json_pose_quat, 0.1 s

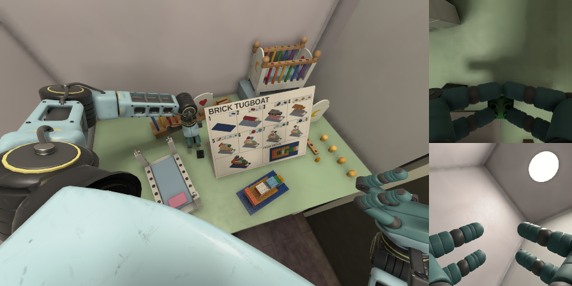R 298 -165 469, 16 50 85, -1 -86 51, 34, tips 19 -25 109, 19 25 109, -19 25 110, -19 -25 110. L 431 320 29, 0 0 -100, 74 68 0, 0, tips 19 9 105, 19 -6 103, -19 -14 109, -19 14 109. Base. Head 29 57. Camera 112 34 660, 47 26 -84, 48 -88 0
{"right": {"position": [0.298, -0.165, 0.469], "rotation": [0.024, 0.075, 0.264, 0.961], "gripper": 0.034, "thumb": [0.019, -0.025, 0.109], "index": [0.019, 0.025, 0.109], "middle": [-0.019, 0.025, 0.110], "ring": [-0.019, -0.025, 0.110]}, "left": {"position": [0.431, 0.320, 0.029], "rotation": [0.002, 0.401, 0.916, 0.000], "gripper": 0.000, "thumb": [0.019, 0.009, 0.105], "index": [0.019, -0.006, 0.103], "middle": [-0.019, -0.014, 0.109], "ring": [-0.019, 0.014, 0.109]}, "base": [0.000, 0.000, 0.000], "head": [0.499, 1.000]}

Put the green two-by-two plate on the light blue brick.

{"right": {"thumb": [0.019, -0.025, 0.110], "index": [0.019, 0.025, 0.110]}, "left": {"position": [0.432, 0.321, 0.056], "thumb": [0.019, 0.002, 0.100], "index": [0.019, 0.003, 0.096], "middle": [-0.019, 0.006, 0.091], "ring": [-0.019, -0.005, 0.091]}}
